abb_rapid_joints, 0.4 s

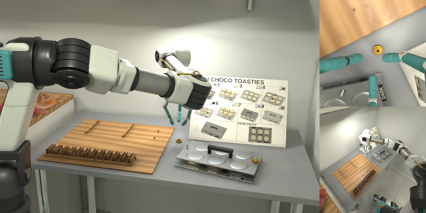R joints 48 63 -39 89 71 -99 87, 557 -534 863, 0 0 -100, 33 -94 0, 37, tips 0 -25 200, 22 13 200, -22 12 200. Torso joints 340. Base. Camera -870 -398 1421, 95 -4 -32, -3 -100 1
MoveAbsJ [48.4,63.0,-39.3,89.5,71.1,-99.1,87.1], vmax, fine, tool0;
g_MoveTo 37.3;
Set_thumb [0.0,-25.0,199.8];
Set_index [21.7,12.7,199.8];
Set_middle [-21.7,12.4,199.7];
Set_torso [340.5];
Set_base [0.0,0.0,0.0];

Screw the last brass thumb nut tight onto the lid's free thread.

MoveAbsJ [46.2,60.2,-39.0,84.6,68.0,-96.0,117.0], vmax, fine, tool0;
g_MoveTo 37.4;
Set_thumb [0.0,-25.1,199.8];
Set_index [21.8,12.8,199.7];
Set_middle [-21.8,12.4,199.6];
Set_base [0.1,0.0,0.0];
